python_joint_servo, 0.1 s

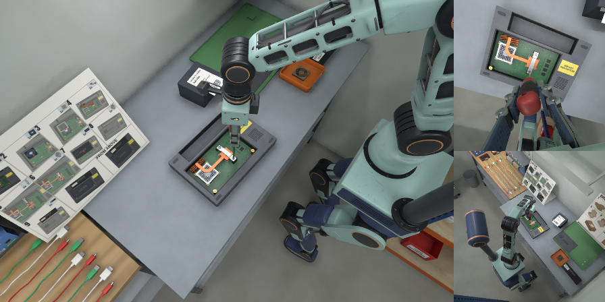R joints -30 16 3 106 -1 59 2, 402 242 184, 0 -1 -100, 53 -85 0, 31. Torso joints 355. Base. Camera 178 574 884, 27 -36 -89, -79 -61 0
arm.servo_j([-0.526, 0.272, 0.060, 1.848, -0.021, 1.030, 0.038])
arm.gripper.move(0.031)
torso.move(0.355)
base.move(0.000, 0.000, 0.000)

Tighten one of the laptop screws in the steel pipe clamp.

arm.servo_j([-0.604, 0.275, -0.031, 1.846, 0.012, 1.029, 0.526])
arm.gripper.move(0.000)
